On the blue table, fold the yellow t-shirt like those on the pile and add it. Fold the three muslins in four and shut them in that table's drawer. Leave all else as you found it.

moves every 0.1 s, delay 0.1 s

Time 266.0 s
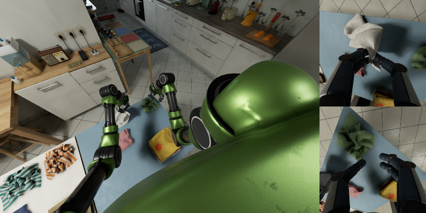C559 R495672368500600500597500478031t500475646i512524647m488523647e533658291 L433682348481597487578523558000t500506643i512493645m488493645e442643262

L518509509499501502500
L517508508
L514506507499501502500
L511505505
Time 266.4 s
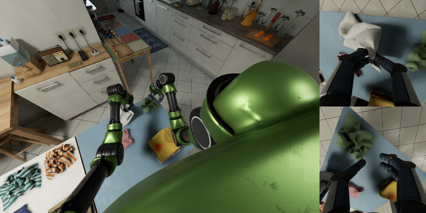C559 R495672368500600500597500478031t500475646i512524647m488523647e533658291 L439685352478597486578526557000t500506643i512493645m488493645e444641264

hold
L503501500
hold
hold
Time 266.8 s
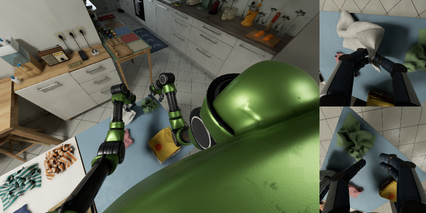C559 R495672368500600500597500478031t500475646i512524647m488523647e533658291 L442686353477596485578528556000t500506643i512493645m488493645e446640266

hold
L501493499501500498500
L501487500502500497500
L501481501503500496500
L501477501503500495500
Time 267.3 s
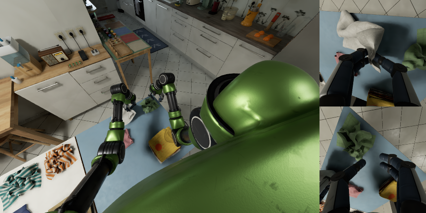C559 R495672368500600500597500478031t500475646i512524647m488523647e533658291 L442685353478596486579526556000t500506643i512493645m488493645e446640266

L501473501503500495500
L502469501504500495500
L502468501503500495500
L502467501503500495500
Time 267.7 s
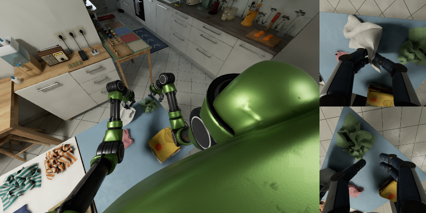C559 R495672368500600500597500478031t500475646i512524647m488523647e533658291 L443677354483598490580519557000t500506643i512493645m488493645e445640266

L501467501503500495500
L500468500503500495500
L500469499503500495500
L499469499503499496500
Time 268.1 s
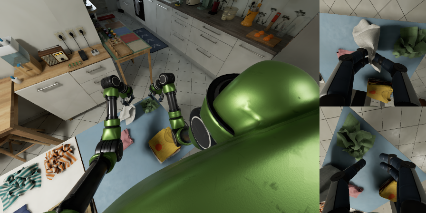C559 R495672368500600500597500478031t500475646i512524647m488523647e533658291 L444666355489599493581513557000t500506643i512493645m488493645e443638268

L499469499502499496500
L499468499502499497500
L499468499502499497500
L499468499502499497500
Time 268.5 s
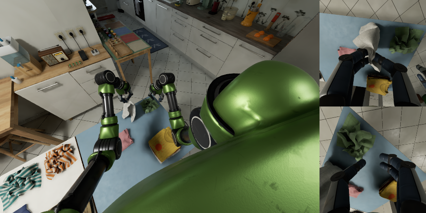C559 R495672368500600500597500478031t500475646i512524647m488523647e533658291 L444656355494600496581507558000t500506643i512493645m488493645e442636270

L499470499502499497500
L499472498502499497500
L499477498502498497500
L499481498502498497500
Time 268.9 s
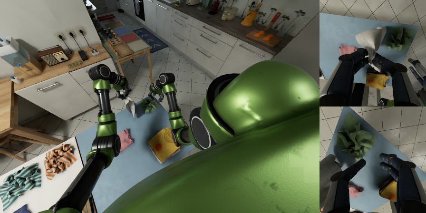C559 R495672368500600500597500478031t500475646i512524647m488523647e533658291 L444647356497600498580503559000t500506643i512493645m488493645e441634272

L499488498
hold
hold
L500499499
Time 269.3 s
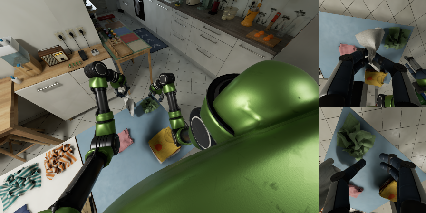C559 R495672368500600500597500478031t500475646i512524647m488523647e533658291 L443642356500600500579500561000t500506643i512493645m488493645e440633273

hold
hold
hold
L500499498
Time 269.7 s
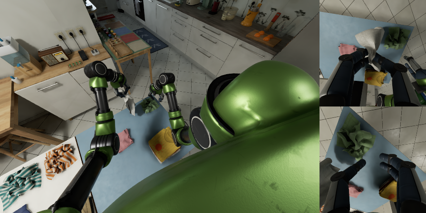C559 R495672368500600500597500478031t500475646i512524647m488523647e533658291 L443642356500600500579500561000t500506643i512493645m488493645e440633273

hold
hold
hold
hold
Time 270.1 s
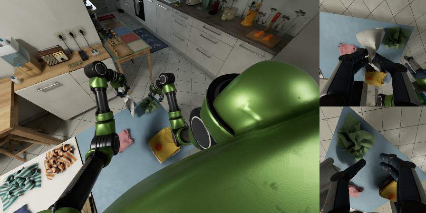C559 R495672368500600500597500478031t500475646i512524647m488523647e533658291 L443642356500600500579500561000t500506643i512493645m488493645e440633273

hold
hold
hold
hold
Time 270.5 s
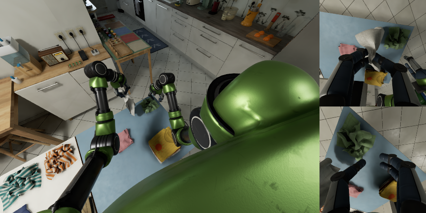C559 R495672368500600500597500478031t500475646i512524647m488523647e533658291 L443642356500600500579500561000t500506643i512493645m488493645e440633273

hold
hold
hold
hold
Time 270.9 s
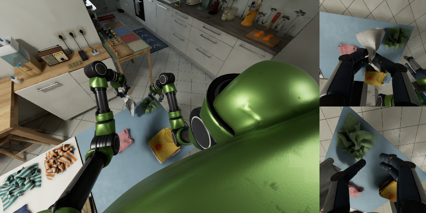C559 R495672368500600500597500478031t500475646i512524647m488523647e533658291 L443642356500600500579500561000t500506643i512493645m488493645e440633273

hold
hold
hold
hold
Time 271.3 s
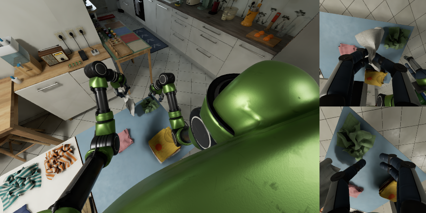C559 R495672368500600500597500478031t500475646i512524647m488523647e533658291 L443642356500600500579500561000t500506643i512493645m488493645e440633273

hold
hold
hold
hold
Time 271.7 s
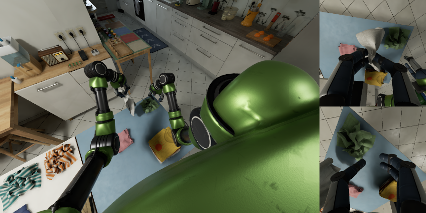C559 R495672368500600500597500478031t500475646i512524647m488523647e533658291 L443642356500600500579500561000t500506643i512493645m488493645e440633273

hold
hold
L497505497500501500500
L495511496
L492518494
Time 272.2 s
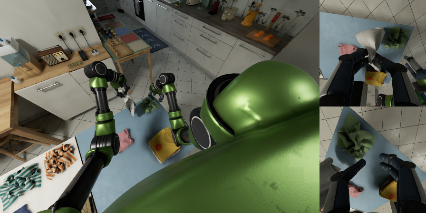C559 R495672368500600500597500478031t500475646i512524647m488523647e533658291 L443643355500600500580500561000t500506643i512493645m488493645e440633273

L490522492
L488525491500501500500
L487527490
L486526490
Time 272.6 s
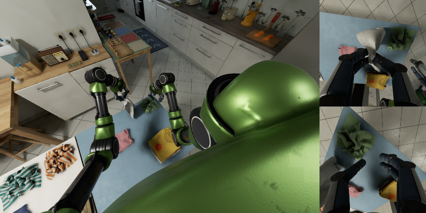C559 R495672368500600500597500478031t500475646i512524647m488523647e534658291 L440650353500600500580500560000t500506643i512493645m488493645e439636269

L485525489501501500500
L483524488
L481524487500501500500
L480524486500501500500
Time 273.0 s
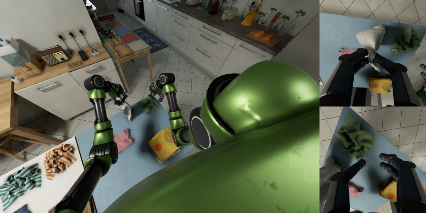C559 R495672368500600500597500478031t500475646i512524647m488523647e534658291 L435659350500600500581500559000t500506643i512493645m488493645e437640264

L480524486
L479524486
L479523486500501500500
L479523486
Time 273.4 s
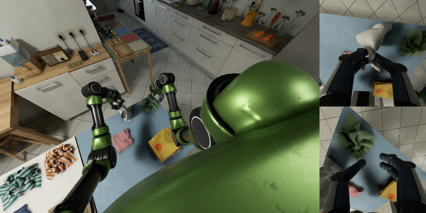C559 R495672368500600500597500478031t500475646i512524647m488523647e534658291 L428667346500600500581500558000t500506643i512493645m488493645e435644259

L479523486500502500500
L479523486
L479523486
L479523485500501500500
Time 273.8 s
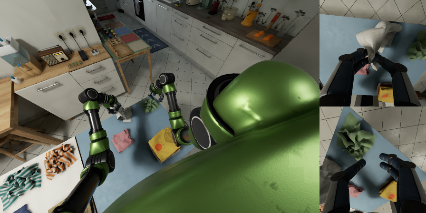C559 R495672368500600500597500478031t500475646i512524647m488523647e534658291 L421675342500600500582500557000t500506643i512493645m488493645e433646255

L479522486
L479521486500502500500
L479521486
L479520486
